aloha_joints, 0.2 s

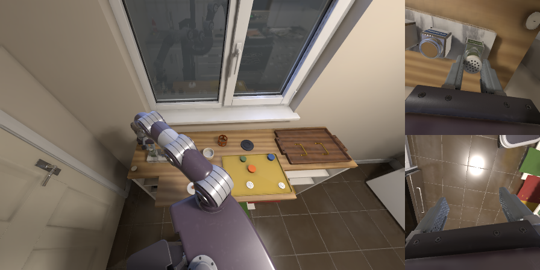R joints 60 21 33 100 0 27 -60, 237 -498 1083, 0 0 -100, 0 100 0, 94. L joints 114 75 -1 61 1 45 -43, -154 677 984, 1 0 -100, -95 32 -1, 32. Torso joints 895. Base. Head 67 52. Camera -31 70 1764, 25 57 -78, 92 -40 0
[1.987, 1.301, -0.025, 1.073, 0.012, 0.791, -0.753, 0.34, 1.050, 0.365, 0.570, 1.741, -0.001, 0.467, -1.049, 1.00, 0.895, 0.000, 0.000, 0.000, 1.161, 0.901]

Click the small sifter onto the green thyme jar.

[1.988, 1.317, -0.022, 1.063, 0.012, 0.784, -0.754, 0.23, 1.049, 0.365, 0.570, 1.741, -0.001, 0.467, -1.048, 1.00, 0.895, 0.000, 0.000, 0.000, 1.159, 0.901]
